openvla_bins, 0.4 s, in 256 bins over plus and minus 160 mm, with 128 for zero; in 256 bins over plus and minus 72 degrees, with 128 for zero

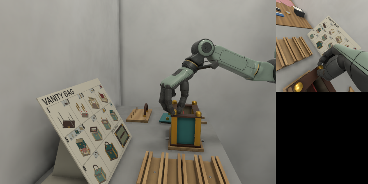R 140 68 815, 0 98 18, -95 5 -30, 11, tips 20 39 149, 31 69 150, 7 69 149, -14 51 67. Base. Camera 373, -1 -98 -18

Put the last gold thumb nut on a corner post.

128 129 129 128 134 129 1 128 128 128 128 128 128 128 128 128 128 128 128 128 128 128
